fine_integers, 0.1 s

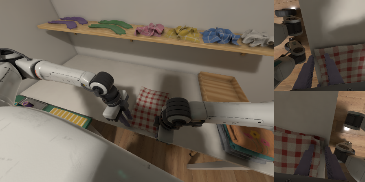R 314 -11 798, 5 4 -100, -99 -12 -6, 29. L 298 148 824, 2 -29 -96, 99 12 -2, 28. Base. Head 24 49. Camera 141 31 1285, 60 26 -76, 41 -91 0
31417,-1090,79841,-23026,20395,-181,2944,29760,14836,82448,19357,21810,-3096,2820,0,0,0,4181,8600

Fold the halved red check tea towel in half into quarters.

31438,-1060,79033,-23018,20382,-185,2944,29759,14837,82445,19357,21809,-3096,2820,-1,-1,4,4179,8600
